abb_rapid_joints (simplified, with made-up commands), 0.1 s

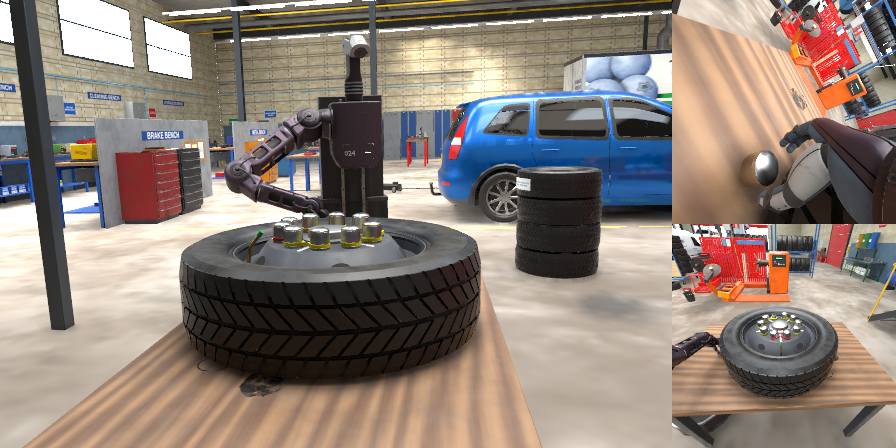R joints 37 56 -89 122 35 -33 -14, 302 -78 50, 22 -1 -97, 5 100 0, 59, tips 13 3 105, 20 75 106, 5 75 105, -9 34 56, -18 33 50. Torso joints 696. Base. Camera 1972 -243 463, -98 8 -17, 9 100 -3
MoveAbsJ [36.9,55.5,-89.1,122.2,35.3,-33.5,-13.9], v10, fine, tool0;
g_MoveTo 59.1;
Set_thumb [12.6,3.5,104.6];
Set_index [19.8,75.2,105.5];
Set_middle [5.5,75.2,105.3];
Set_ring [-8.6,33.7,55.6];
Set_little [-17.6,33.0,49.7];
Set_torso [695.7];
Set_base [0.0,0.0,0.0];

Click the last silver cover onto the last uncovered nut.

MoveAbsJ [35.6,54.4,-89.5,119.1,34.4,-31.3,-14.6], v150, fine, tool0;
Set_thumb [12.6,3.3,104.6];
Set_index [19.7,75.4,105.5];
Set_middle [5.5,75.7,105.3];
Set_ring [-8.7,33.7,55.4];
Set_little [-17.3,33.0,49.9];
